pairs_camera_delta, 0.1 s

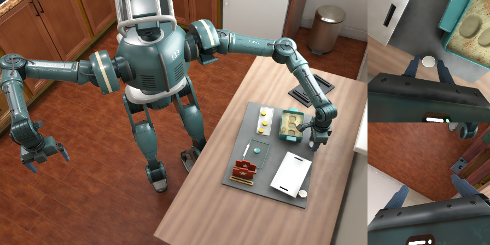R -489 152 1183, 8 60 79, 93 -34 17, 110. L 554 91 1374, 8 62 78, 9 -79 61, 45. Base. Camera 1221, -8 -60 -79

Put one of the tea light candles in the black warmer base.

L: position x=+0 y=+0 z=+0 grip=-18 | base forward=+0 left=+0 turn_left=+0.0
